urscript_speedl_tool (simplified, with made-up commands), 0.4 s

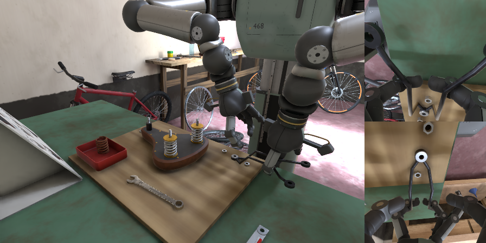R 178 282 520, 37 91 -20, 59 -7 80, 55, tips 0 -37 134, 23 102 130, 0 36 136, -23 101 131. L 240 336 461, -3 98 17, -71 10 -70, 6, tips 0 13 129, 23 -102 129, 0 -11 131, -23 -102 129. Base. Camera 368, 0 40 92, 100 0 0

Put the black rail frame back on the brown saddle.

right: speedl(in_tool([0.009, -0.001, 0.022, -0.01, 0.01, 0.01]), a=5)
right: rq_move(143)
right: set_thumb([0.000, 0.000, 0.000])
right: set_index([0.000, 0.000, 0.000])
right: set_middle([0.000, 0.000, 0.000])
right: set_ring([0.000, 0.000, 0.000])
left: speedl(in_tool([0.000, 0.000, 0.000, 0.00, 0.00, 0.00]), a=5)
left: rq_move(245)
left: set_thumb([0.000, 0.000, 0.000])
left: set_index([0.000, 0.000, 0.000])
left: set_middle([0.000, 0.000, 0.000])
left: set_ring([0.000, 0.000, 0.000])
set_base([0.000, 0.000, 0.000])
